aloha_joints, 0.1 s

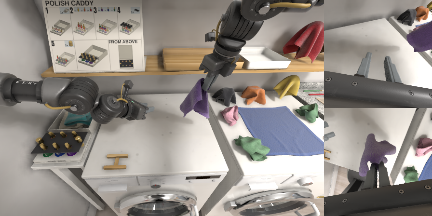R joints 133 28 -113 103 -70 28 -44, 541 -186 297, 20 12 -97, 51 -86 0, 6. L joints 102 30 -108 120 -30 -37 -56, 583 33 170, 64 -55 -54, -65 -76 0, 30. Torso joints 703. Base. Head -3 41. Camera 134 -4 557, 75 -4 -66, -5 -100 0
[1.775, 0.524, -1.885, 2.093, -0.525, -0.637, -0.984, 0.27, 2.329, 0.483, -1.965, 1.793, -1.221, 0.486, -0.770, 0.05, 0.703, 0.000, 0.000, 0.000, -0.052, 0.720]

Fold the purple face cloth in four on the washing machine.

[1.726, 0.537, -1.870, 2.091, -0.416, -0.640, -1.121, 0.27, 2.382, 0.454, -2.009, 1.747, -1.223, 0.572, -0.827, 0.05, 0.704, 0.000, 0.000, 0.000, -0.051, 0.719]
